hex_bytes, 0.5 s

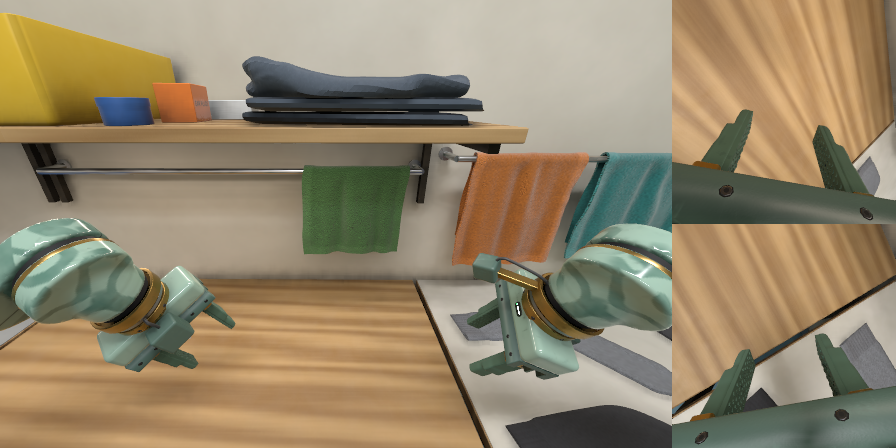R 212 320 286, -25 87 42, 29 -35 89, 60. L -190 317 289, 25 87 42, 64 -47 61, 59. Base. Head 0 24. Camera 462, 0 41 91, 100 0 0

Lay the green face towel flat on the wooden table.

88399E8F57959B199F7588EB96F91166C81DBC4759800800800800800
